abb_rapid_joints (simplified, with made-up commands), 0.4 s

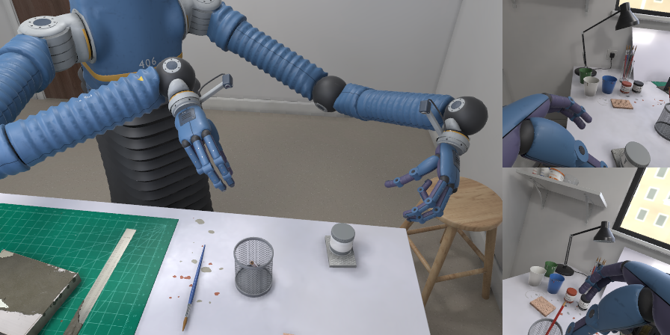R joints 91 44 -74 125 25 -99 109, 749 -134 241, 54 15 -82, 73 -56 38, 72, tips 15 -2 143, 24 85 142, 6 85 142, -9 31 70. L joints 71 24 -30 60 90 -80 5, 944 182 147, -36 -65 -67, -87 49 0, 88, tips 15 10 141, 24 -93 142, 6 -93 142, -9 -32 70. Torso joints 235. Camera 1271 -468 735, -63 48 -61, 61 79 -1
T_ROB_R: MoveAbsJ [90.5,43.7,-74.4,125.5,25.0,-99.2,109.1], v10, fine, tool0;
T_ROB_R: g_MoveTo 72.0;
T_ROB_R: Set_thumb [14.7,-2.2,142.5];
T_ROB_R: Set_index [24.1,84.5,142.0];
T_ROB_R: Set_middle [6.3,85.0,142.4];
T_ROB_R: Set_ring [-9.0,31.1,70.0];
T_ROB_L: MoveAbsJ [70.9,24.5,-30.2,60.3,90.1,-79.9,5.2], v10, fine, tool0;
T_ROB_L: g_MoveTo 88.3;
T_ROB_L: Set_thumb [14.8,10.1,141.5];
T_ROB_L: Set_index [23.8,-93.2,142.1];
T_ROB_L: Set_middle [6.3,-93.1,141.9];
T_ROB_L: Set_ring [-8.6,-31.6,70.5];
Set_torso [234.6];

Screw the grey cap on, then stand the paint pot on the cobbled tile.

T_ROB_R: g_MoveTo 72.1;
T_ROB_R: Set_thumb [14.8,-2.0,142.6];
T_ROB_R: Set_middle [7.0,85.1,142.4];
T_ROB_R: Set_ring [-9.0,31.1,70.1];
T_ROB_L: MoveAbsJ [70.9,24.4,-30.2,60.4,90.1,-79.8,5.3], v10, fine, tool0;
T_ROB_L: Set_thumb [14.5,9.9,141.7];
T_ROB_L: Set_index [24.1,-93.0,142.4];
T_ROB_L: Set_middle [6.4,-93.6,142.0];
T_ROB_L: Set_ring [-8.6,-31.8,70.2];
